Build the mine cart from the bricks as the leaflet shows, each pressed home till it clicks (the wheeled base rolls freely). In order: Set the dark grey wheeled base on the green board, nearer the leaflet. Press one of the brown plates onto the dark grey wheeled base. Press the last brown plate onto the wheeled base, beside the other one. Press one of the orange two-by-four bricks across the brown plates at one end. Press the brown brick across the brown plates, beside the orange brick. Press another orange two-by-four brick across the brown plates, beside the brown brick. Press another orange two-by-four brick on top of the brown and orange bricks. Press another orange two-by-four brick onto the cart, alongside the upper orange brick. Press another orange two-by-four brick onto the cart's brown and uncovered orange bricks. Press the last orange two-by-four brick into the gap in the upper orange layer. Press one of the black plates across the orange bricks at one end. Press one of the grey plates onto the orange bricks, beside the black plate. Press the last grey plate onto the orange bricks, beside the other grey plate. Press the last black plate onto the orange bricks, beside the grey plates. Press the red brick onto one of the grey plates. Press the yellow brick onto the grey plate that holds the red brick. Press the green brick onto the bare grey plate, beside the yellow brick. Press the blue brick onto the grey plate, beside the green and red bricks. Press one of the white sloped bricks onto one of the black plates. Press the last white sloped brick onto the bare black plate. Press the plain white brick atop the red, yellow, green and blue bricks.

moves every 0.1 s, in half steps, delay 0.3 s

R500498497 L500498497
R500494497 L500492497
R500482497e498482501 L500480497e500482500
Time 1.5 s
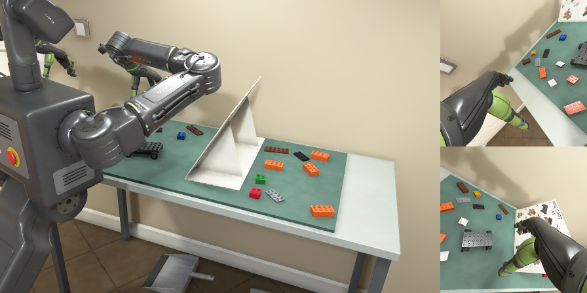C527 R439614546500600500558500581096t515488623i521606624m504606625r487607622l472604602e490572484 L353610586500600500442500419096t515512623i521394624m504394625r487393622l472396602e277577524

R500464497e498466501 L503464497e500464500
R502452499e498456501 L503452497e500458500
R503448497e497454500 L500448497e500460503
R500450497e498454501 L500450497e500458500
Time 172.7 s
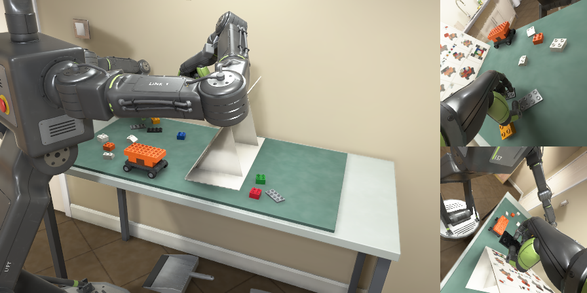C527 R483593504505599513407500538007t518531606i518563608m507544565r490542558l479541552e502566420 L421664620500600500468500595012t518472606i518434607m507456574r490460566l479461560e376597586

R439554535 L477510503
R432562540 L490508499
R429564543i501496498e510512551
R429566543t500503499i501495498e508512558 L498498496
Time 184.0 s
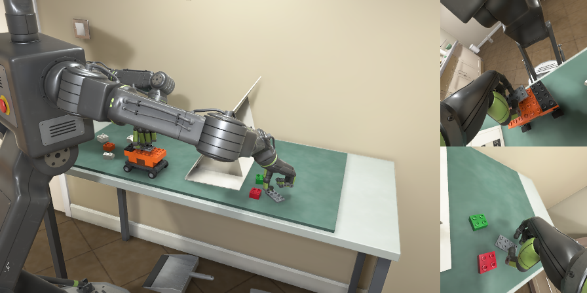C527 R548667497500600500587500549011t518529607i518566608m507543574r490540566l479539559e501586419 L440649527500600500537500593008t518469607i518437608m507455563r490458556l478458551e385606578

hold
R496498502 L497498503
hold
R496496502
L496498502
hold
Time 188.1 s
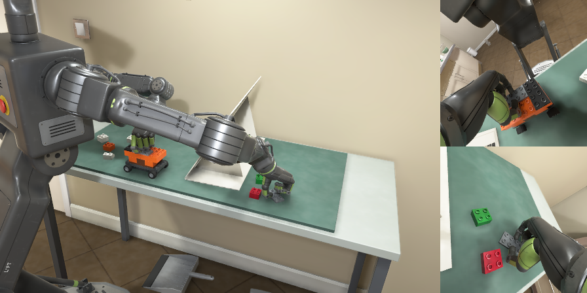C527 R548673497500600500587500549007t518531607i518563608m507544565r490541558l479540553e501589421 L438654528500600500541500591008t518469606i518437607m507455563r490458556l478458551e383609577

R497490500 L497498500t500499500i500501500r500501500
R497478500 L497496500t500501500i500499500
R499464501 L497484500t500503501i500497500
R497452500 L497472500500498500500t500503500
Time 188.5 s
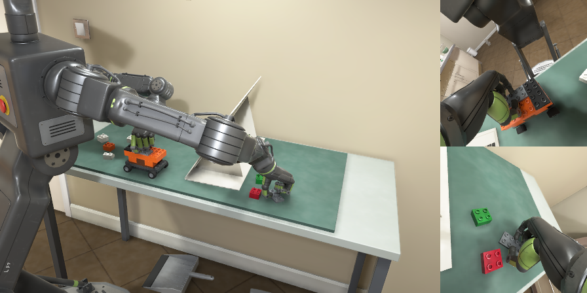C527 R548673497500600500587500549007t518531606i518563608m507544564r490542557l478541552e501589421 L438654528500600500541500591008t518469607i518437607m507455563r490457556l478458551e383609577

R497436500 L493462502500488500500m500501504r500501502l500501501e496480513
R499424501 L489460503500480500500m500502507r500501506l501502505
R497418500 L486474503500472500500m500502508r500501505l500502504
R497416500 L485490505500466500500m500500506l501502504
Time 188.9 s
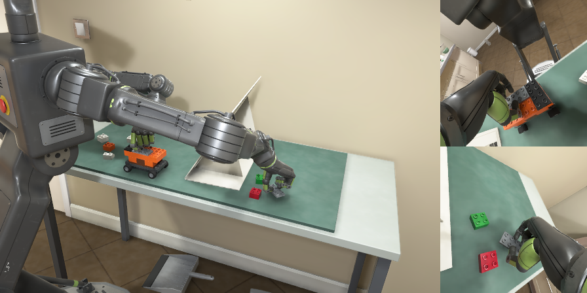C527 R548667497500600500587500549007t518531606i518563608m507544565r490542557l478541552e501586419 L438651528500600500541500591011t518471607i518435608m507455563r490458556l478458551e383608578

R499412501 L483496506500462500500m500499504r500500502l500501504
R499412501e500470492 L485498505500462500500m500499503r500500502l501501504
R497414500499502499500 L485498505499462499500r500500502l500500503
R497412500 L483498506499462499500r500500502
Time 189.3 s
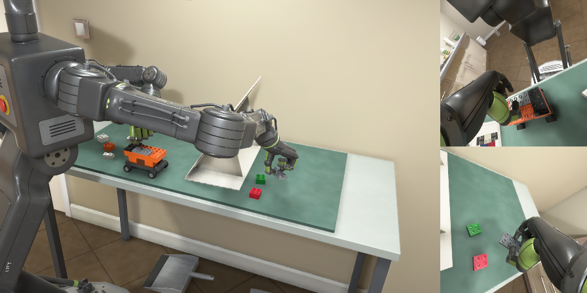C527 R548650497500600500587500549007t517531606i518563608m507544565r490542557l478541552e500581414 L436646529500600500521500598011t518472607i518434608m507457571r490459561l478460555e377606582

R497412500 L483500506500464500500r500500502
R499412501 L485500505500464500500r500500502
R499412501 L485498505500462500500
R497414500 L482498505500462500500
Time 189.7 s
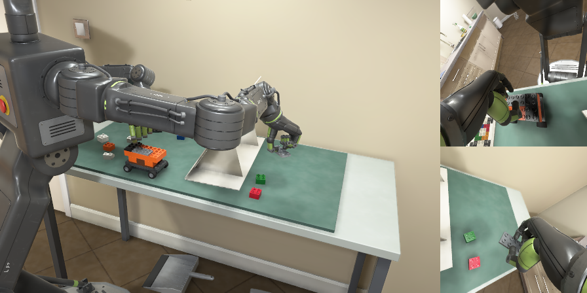C527 R548628497501600500587499549007t518531606i518563608m507544565r490542557l478541552e499574412 L433646530500600500488500599012t518472607i518434608m507456574r490459564l478461559e365608586

R490414502 L482498505500464500500
R480418506500496500500 L483498506500464500500
R459434517500492500500 L483498506500462500500e462494505
R438452524500490500500 L485498505501462499500
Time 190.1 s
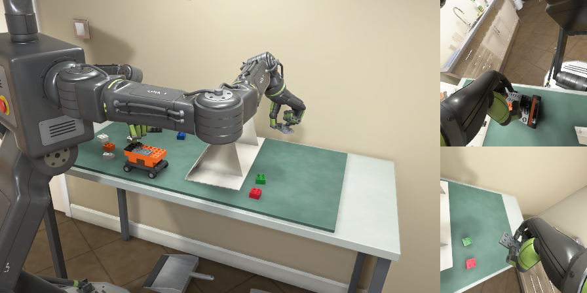C527 R548609497501600500587499549007t517531606i518563608m507544565r490542557l478541552e500570413 L430646531500600500461500592012t518472607i518434608m507456574r490459565l478461559e355608587

R426472529500488500500 L485500505501462499500
R420490529499486501500e502488507 L483500506500462500500
R419496530500486500500 L483498506500464500500
R419498530500486500500t500503499i501496498l500500501 L483498503500464500500
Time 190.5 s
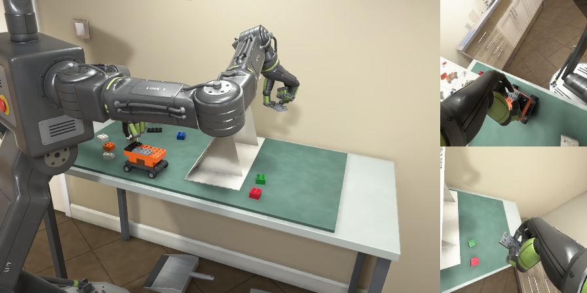C527 R540597500501600500585499553007t518531606i518563608m507544565r490542557l478541552e500568414 L427646532500600500439500579012t518472607i518434608m507456574r490459565l478461559e348607588

R416498530500486503500i501497498 L485498505500462500500
R419498530501486501500i501496498 L483498506500462500500
R419498530500486500500 L483498506500462500500
R417498529500486500500i500497499 L485500505500462500500
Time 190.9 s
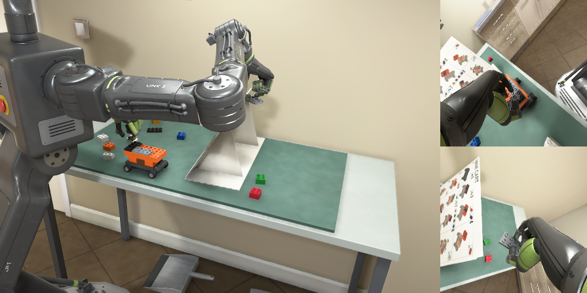C527 R523596507501600500579499562007t517531606i518563608m507544565r490542557l478541552e501566416 L424646534500600500419500559012t518472607i518434608m507456574r490459565l478461559e341609588

R417498532501486501500 L486502512500464500500
R419498530499486501500e508482541 L491502519500464500500
R419498530499486501500l501500500 L496504530500462500500
R419496530500486500500i501496498 L501508540500462500500
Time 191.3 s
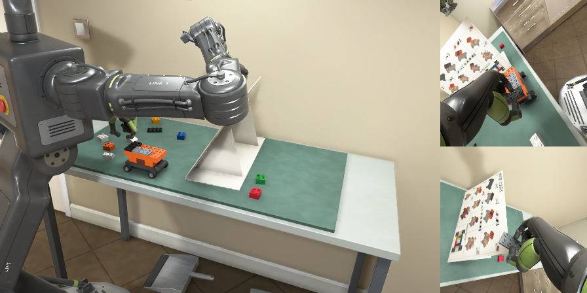C527 R502596514501600500571499571007t517531606i518563608m507544565r490542557l478541553e503565424 L420646535500600500404500529012t518472607i518434608m507456574r490459565l478461559e335611585

R417498529501484501500l501500499 L505510549503462500500
R417498529501484501500m500500499 L507512554501464501500
R417498529500486500500t501504498r500501499l500500499 L507512554500464500500
R419496530500486500500t500503499i500497499 L507512556501462499500
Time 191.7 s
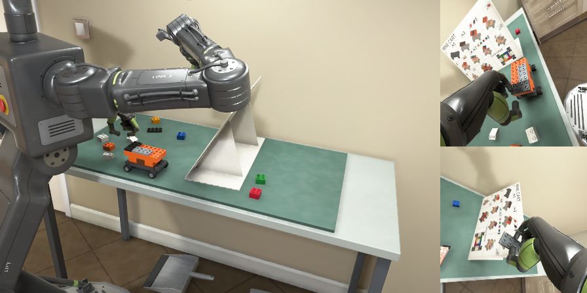C527 R485596521501600500563500578007t517531606i518563608m507544565r490542557l478541553e504561435 L420648543500600500400500501012t518472607i518434608m507456574r490459565l478461559e332613584

R420496529500486500500e492480570 L508512555501462499500
R420498529501486501500m500500501r500500501l501500501e487478568 L508512552500462500500
R419498527501486501500r500499501 L508512552501462501500
R419502527500486500500 L508510555503464500500
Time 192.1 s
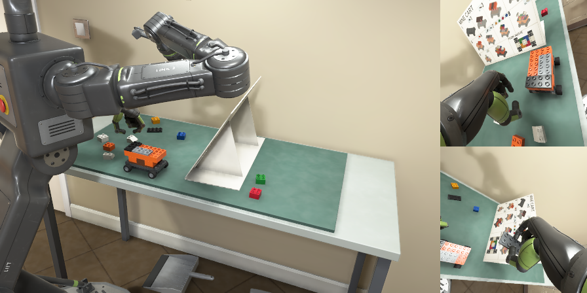C527 R467596528501600500553500585007t517531606i518563607m507544564r490543557l478541552e503558450 L422651556500600500404500472012t518472607i518434608m507456574r490459565l478461559e331615583

R424516527500486500500 L510510554501464499500
R434534523500488500500t501504498 L508512552500462500500e517506500
R454554514501492501500 L508512552500462500500
R475572506501496501500i501496498m500500499r500501499l500500499 L510510554501464501500
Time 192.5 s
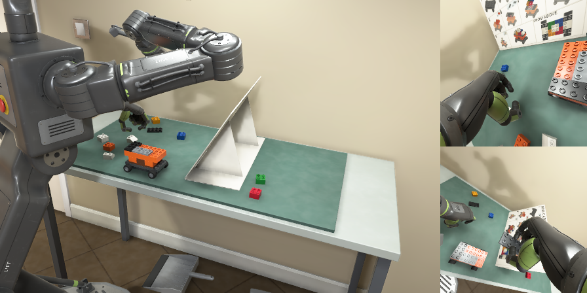C527 R451597533501600500545500589007t517531607i518563608m507544565r490542558l479541552e500555463 L424653566500600500414500449012t518472607i518434608m507456574r490459565l478461559e332616582

R490582499t500505499 L508510552501464501500
R497582497e502548510 L510510551501462499500
R498582496500498500500r500500499e500544506 L510512551501462499500
R498576496t500504498 L508510549501466501500
